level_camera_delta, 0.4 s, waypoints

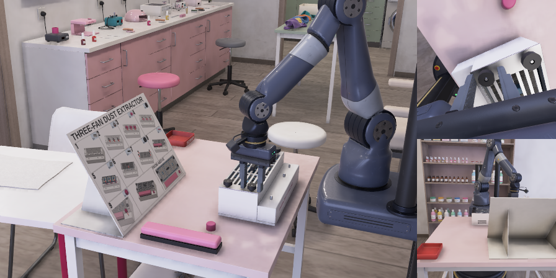R 127 611 1264, 0 100 0, -88 0 47, 37. Base. Camera 718, 1 35 94, 100 -2 0

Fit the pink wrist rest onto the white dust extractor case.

R499487499500500500499 B500500500
